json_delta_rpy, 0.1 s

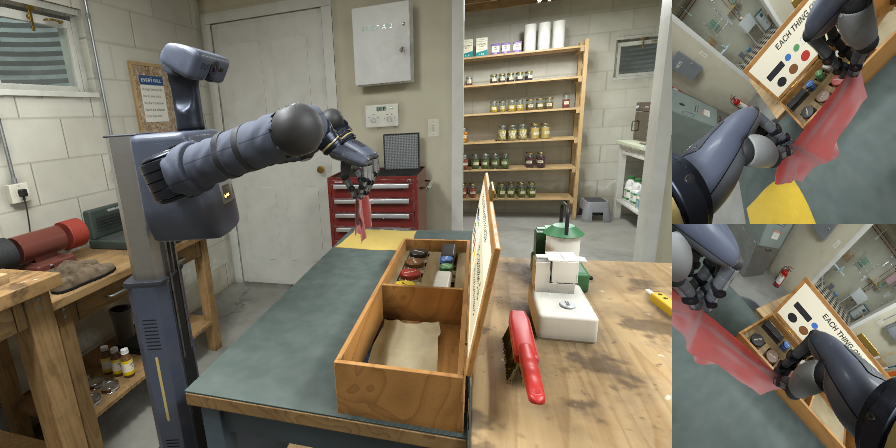R 481 -38 234, 5 -1 -100, 100 -2 5, 0, tips 15 34 124, 21 47 124, 5 50 125, -13 47 122, -27 49 109. L 507 121 233, 4 -1 -100, -85 53 -4, 0, tips 16 -43 124, 22 -54 127, 3 -48 126, -12 -47 122, -28 -49 110. Base. Camera 431 -1129 432, -2 97 -25, 100 0 -7

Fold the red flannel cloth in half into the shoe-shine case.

{"right": {"position": {"x": 2.3, "y": -10.5, "z": 0.8}, "rotation": {"roll": 0.0, "pitch": 0.1, "yaw": 0.7}}, "left": {"position": {"x": 0.7, "y": -10.6, "z": 0.8}, "rotation": {"roll": -0.1, "pitch": -0.3, "yaw": 0.9}}}
